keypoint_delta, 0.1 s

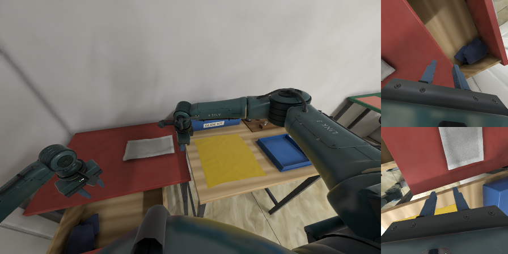R -43 461 412, -9 98 17, -18 -18 97, 40. L -372 510 221, 0 100 0, -58 0 -82, 40. Base. Camera 1380, 0 65 76, 100 0 0

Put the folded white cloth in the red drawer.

R484514511 L508499547517502501494498514
